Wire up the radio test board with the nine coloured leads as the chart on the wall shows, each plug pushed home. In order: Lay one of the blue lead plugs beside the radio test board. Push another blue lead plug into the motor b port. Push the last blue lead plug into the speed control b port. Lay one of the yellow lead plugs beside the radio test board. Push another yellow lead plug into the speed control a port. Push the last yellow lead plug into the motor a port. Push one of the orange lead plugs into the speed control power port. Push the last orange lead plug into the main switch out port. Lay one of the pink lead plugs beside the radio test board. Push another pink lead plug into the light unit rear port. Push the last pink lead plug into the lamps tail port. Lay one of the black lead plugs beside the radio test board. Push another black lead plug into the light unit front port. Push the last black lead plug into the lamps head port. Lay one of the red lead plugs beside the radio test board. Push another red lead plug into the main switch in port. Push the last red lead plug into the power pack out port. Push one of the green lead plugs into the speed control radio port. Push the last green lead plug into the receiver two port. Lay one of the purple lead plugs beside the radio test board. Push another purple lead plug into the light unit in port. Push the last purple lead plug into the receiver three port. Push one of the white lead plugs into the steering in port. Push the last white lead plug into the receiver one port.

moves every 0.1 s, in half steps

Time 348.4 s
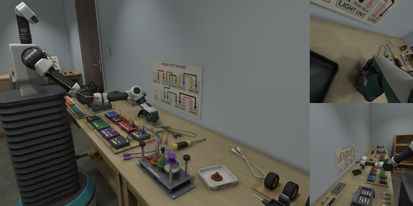C518 R490637557496599490594500466002t518535605i518561608m506544568r490541561l479540556e390588550

Rt499486502i498512500m500500506r500500502
Ri499506499m500500505r500500502l500500502
Rm500500507r500500502
Ri500499500m500500503r500500502
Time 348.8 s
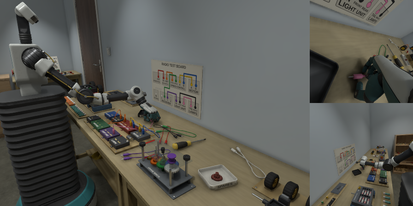C518 R490637557496599490594500466016t517526607i517570608m506543576r490541564l478540558e390588550

Rr500500502l500500501
Rm500500499l500500501
Rm500500499
hold
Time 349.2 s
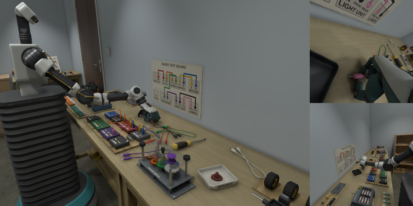C518 R490637557496599490594500466015t517526607i517568608m506543575r490541565l478540559e390588550

Rl501499501
Rt500501500i500499500
R496480502t500503499i500497499
R496452500502500499500t501511496i502490496m500500497r500500498l500500498
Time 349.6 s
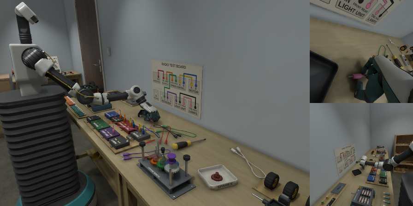C518 R490635557496599490594500466012t517528606i517566607m506543574r490541566l479539560e390588550

R494436492512502492500t501504499i501496499m500500499r500499500l500500499
R491438482528504484500t501512496i502489496m500500498r500500498l500501498
R488454475541504478500t500498501i500499501m500500501r500500501l500500501
R487466473547504478500t500506497i501492497m500500499r500500499l500500499
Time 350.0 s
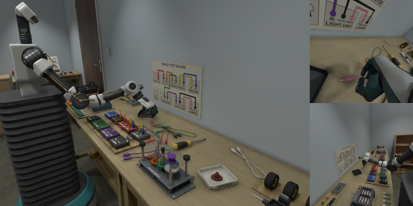C518 R489625554508599510593497463000t518535604i519558605m506543573r490540565l479539559e386592538

R486480471550500480500t499494503i498506504m500500502r500500502l500500501
R486486471553496481500i499506503
R488490475546494485500
R490494485533494491500
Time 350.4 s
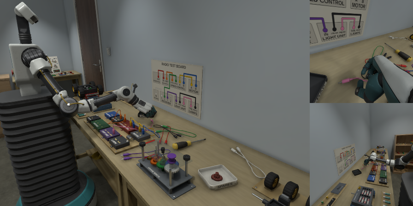C518 R487623550518589542593498464007t517531606i518563608m506543574r490540566l479539559e379593515

R496500491521496497500t500499500
R496504497511498499500
R497510499
R497516499
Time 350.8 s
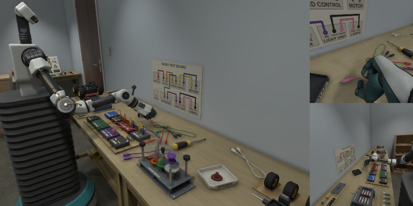C518 R487624549518586548594500465007t517531606i518563608m506543574r490540566l479539559e378592510

R497514499
R497506499
hold
hold
R498496501500498500500
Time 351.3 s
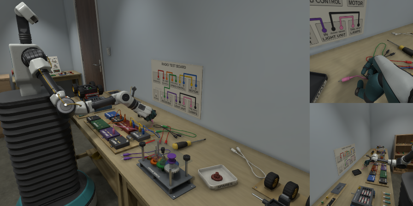C518 R487626549518586548594500465007t517531606i518563608m506543574r490540566l479539559e377592510

R504496503495490504500
R511494504494480510500
R516494506491470513500
R516496506493464512500
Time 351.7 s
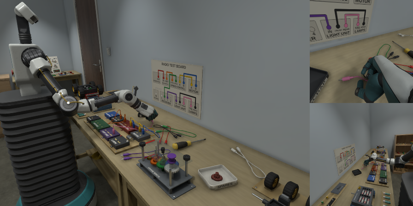C518 R489626549507588546597504477007t517531606i518563608m506543574r490540566l479539559e382589513

R516496506495458509500
R518494505500456504500
R515494504504456500500
R512494503507460497500
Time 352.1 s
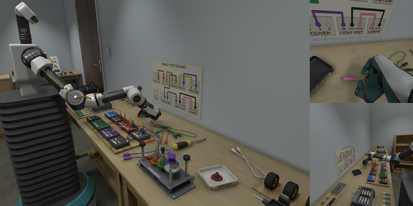C518 R492626550490588545599508506007t517531606i518563608m506543574r490540566l479539559e392582517

R508496503509468491500
R508494503509474491500
R503496501507480492500
R503494501507486492500
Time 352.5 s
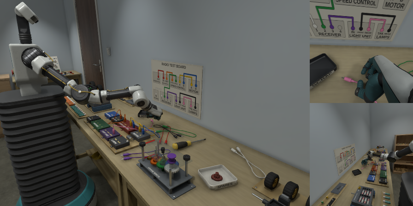C518 R494626551485586548597502526007t517531606i518563608m506543574r490540566l479539559e398576520

R498496501
R498494501501498497500
hold
hold
hold
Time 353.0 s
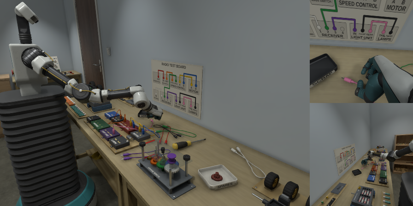C518 R494626551485586549596500529007t517531606i518563608m506543574r490540566l479539559e398575521

R489514519
R484532536
R480542545
R483534539498502501500
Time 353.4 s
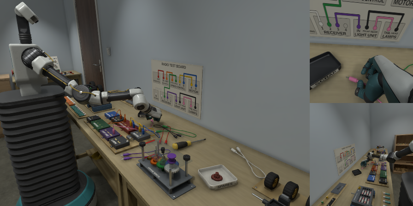C518 R493632557485586549596500529007t517531606i518563608m506543574r490540566l479539559e397578524

R487530524
R492522511
R495510504
R495502507
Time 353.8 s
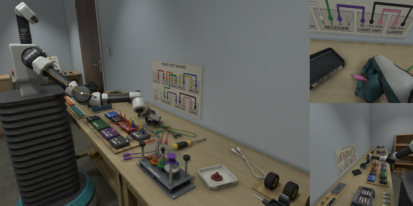C518 R491637560485586549596501528007t517531606i518563608m506543574r490540566l479539559e396580527

hold
hold
hold
hold
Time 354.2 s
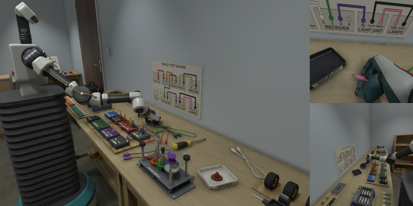C518 R491637561485586549596500528007t517531606i518563608m506543574r490540566l479539559e396580527

R496500502t500505500i500495500
R496502502
R496500502i500495500
Rt500499500
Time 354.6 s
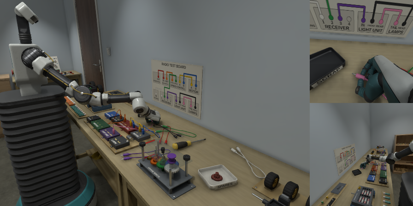C518 R491638561485586549596500528002t518534606i518559608m506543574r490540566l479539559e396580527

Rt501507496i502492495m500500498r500500499l500500499
Rt502517490i504483489m500500497r500500497l500500497
Rt503524484i505478484m500500497l501500497
Rt503523485m500500497r500500497
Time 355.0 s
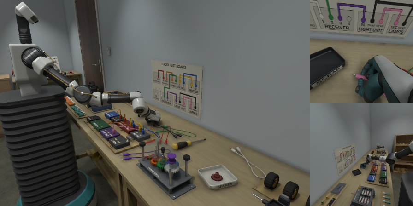C518 R491638561485586549596500528000t518536605i519557607m507543572r490540564l479539557e397580527

Rm500500497r500500497l501501498
Ri505477484m500500497l500501498
Rt503523484m500500497r500500497l500500498
R495494503m500500497l500500498
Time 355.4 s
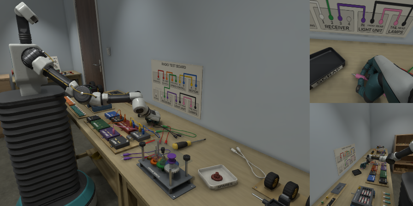C518 R491638560485586549596500528000t518536606i519557608m507543568r490540561l479540555e397580527

R495486503i505477483m500500497r500500497l500501498
R495476503
R496464500t503520486i505480485m500500497r500501498l500501498
R496458500t502516490i504483489r500501498
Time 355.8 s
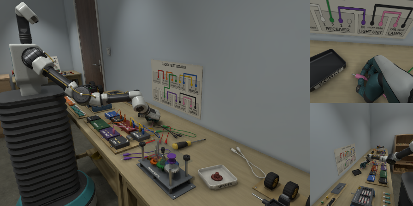C518 R491635561485586549596501528000t518536606i518557608m507543564r491541558l479541552e395581525

R497468499t501512493i503487492m500501497r499501498l500501498
Rt501511494i502488493m500501499
Rm500502499r499502499
hold
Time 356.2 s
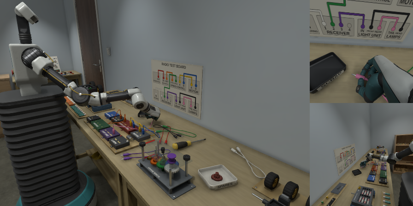C518 R491631561485586549596500528000t518536606i518557608m507544562r490541556l478542550e395581524

hold
R488472494502502499500
R480446490501502497500
R469414482500498496500
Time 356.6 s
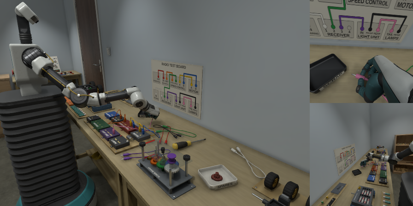C518 R490627560486586549596500527000t517536606i518557608m507546561r490543555l478542550e393582519

R460396481497488493500t502514492i503486491m500499501l500500501
R459400489490468485500t502516490i503484489
R462420500483448477500t503518488i504482487
R469442508480438472500t503521486i504480485
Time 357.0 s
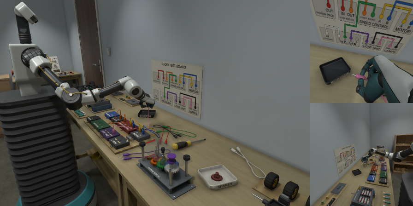C518 R482609557486590541589493545000t518536606i519557608m507545562r490543556l478542551e390578507

R473456513483434468500t503523484i504478483
R475466512484436468500t503522485
R475472512488436466500t503520487i504480486
R477474511490438465500t502516490i503483489m500501499r500501499l500500499
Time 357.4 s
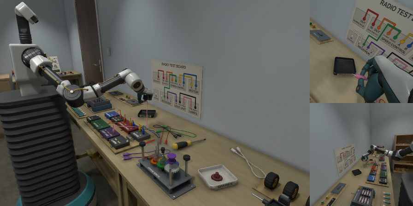C518 R478603559493597525557483580000t518536606i519557608m507545562r490543556l478542551e393575506

R477478511493438461500t501511493i502487492
R477480511494440461500i502488493
R477482511498440459500t502512493i502487492l501500500
R478484510500440458500i499488493m500500501r500500501
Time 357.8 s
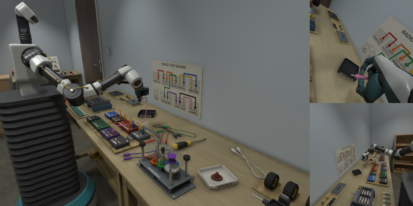C518 R474599561510597522514477596000t517536606i520557608m507546561r490544555l477542550e394573505

R477484509502440457500i501488492l501500501
R477486509505442455500t502515491i503486491
R477486509507444454500t502518489i503483488
R478488506509444454500t503520487i503481486
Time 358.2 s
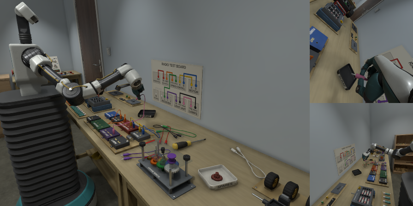C518 R471597563529590532468477592000t518536606i519557608m507546562r490544556l478542551e393571503

R478486506511446453500t503522485i504479484
R480488505512450455500t504524483i505478483
R482490504512454456500
R485490505513462463500
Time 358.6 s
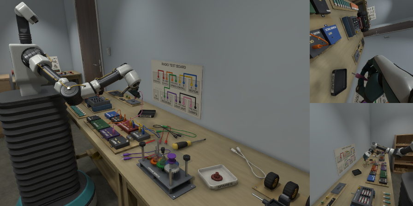C518 R468595564541576551433487573000t518536606i519557608m507546562r490544556l478542551e393570500

R489492505510470471500t503522485i505479484
R492494502506482484500t503518489i504482488m500500499r500500499l500500499
Rt502514492i503486491m500500498r500501498
Rt501511494i502489493m500500499r500500499
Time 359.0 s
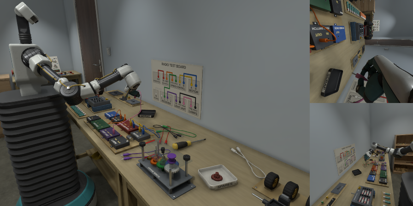C518 R467594565542567561422493562000t518536606i518557608m507546561r490544555l478542550e393569500

R496496502499500498500
R496496502m500500501
hold
hold
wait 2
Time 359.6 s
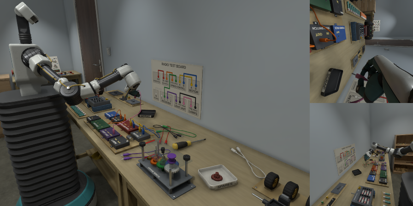C518 R467594565543567561422494562000t518536606i518557608m507546562r490544555l478542550e392569500

B498499500
B495495500
B490490500
B484485500
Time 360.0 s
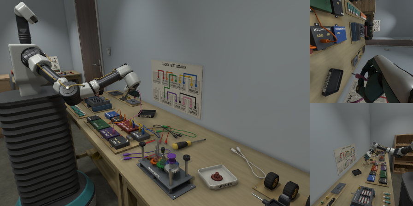C518 R467594563543567560422494562000t518536606i519557608m507546562r490544555l478542550e392569497

B480482500
B476478501
B473475501
B470473501
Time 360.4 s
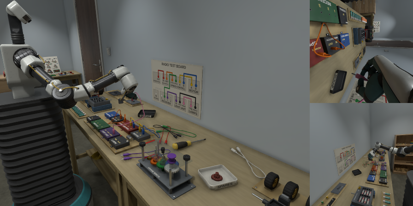C518 R464594550543567561422494562000t518536606i519557608m507546562r490544555l478542550e389569484

B468471500
B467469500
B467469500
B467470501
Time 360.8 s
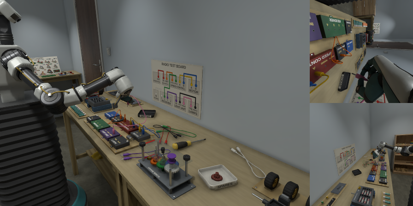C518 R460594531543567561422494562000t518536606i519557608m507546562r490544555l478542550e385569466

B469472501
R496496506500500500500 B471473501
B474476500
R499498503 B477478500
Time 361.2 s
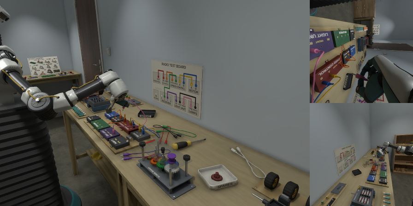C518 R456594515542567561421494562000t518536606i519557608m507546562r490544555l478542550e381569450

B481482500
B486487500
B490492500
R498496505 B496496500
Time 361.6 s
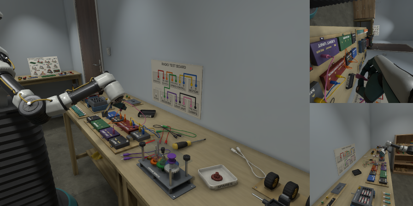C518 R454594506542567561421494562000t518536606i519557608m507546562r490544555l478542550e380569441

hold
hold
hold
hold
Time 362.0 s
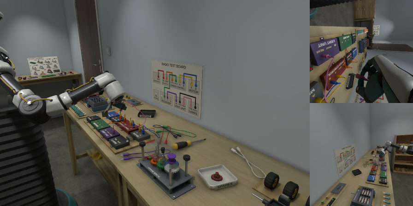C518 R454594507542567561422494562000t518536606i519557608m507546562r490544555l478542550e380569441

hold
hold
hold
hold
hold
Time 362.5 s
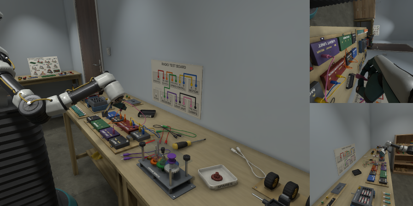C518 R454594506542567561422494562000t518536606i519557608m507546562r490544555l478542550e380569441

hold
hold
R513496527501504497500
R532498558503508496500
R553498588505508496500
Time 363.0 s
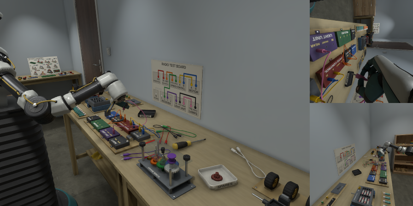C518 R458594513545566560423494564000t518536606i519557608m507546562r490544555l478542550e381572447

R561498595502506499500t503514492i503487492m500499501r500500501l501500501
R546496573t503517490i504485490
R523496533t503519488i504483488
R499498485t503521486i505481486
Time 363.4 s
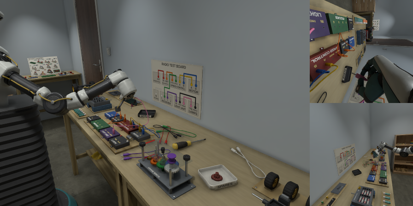C518 R467594525546566560425493565000t518536606i518557608m507545563r490544556l478542551e388572466

R484500452502502499500t503517489i504484489m500501499r500500499
R469502422501504497500t502513493i503488493l500500499
R459504404501504497500t501511494i502489494
R451508393499500498500t502513493i503488493
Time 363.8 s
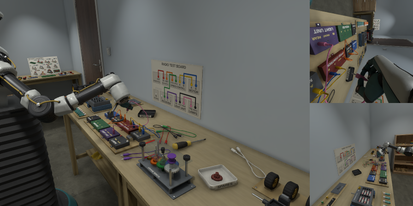C518 R461595509548565559426494567000t518536606i518557608m507546562r490543555l478542550e383572450

R449512389498494501500t502515491i503486491l500500501
R453526396496492502500t503518489i504484489m500499501
R459540411497492504500t502515491i503486491
R473550440497494504500
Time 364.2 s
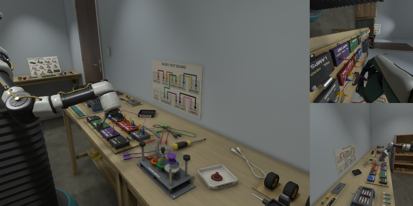C518 R453602489545566560423494564000t518536606i519557608m507545563r490543555l478542551e375564430

R485554469t501511494i502489494m500500499
R494568496498496501500
R498576510
R501556515m500500501
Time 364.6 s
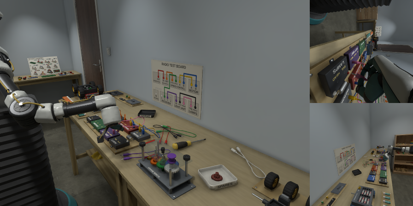C518 R452616488543567561422494562000t518536606i518557608m507545562r490543555l478542551e375569434

R500526513t502513493i503488493r500500501
R500504518
R500498524t501512494i502489494
R500496518500500500500
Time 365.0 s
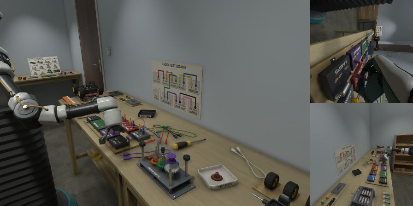C518 R452618491543567560422494562000t518536606i518557608m507545563r490543556l478542551e375573438

hold
R498496501
hold
hold
R496510502510500493500
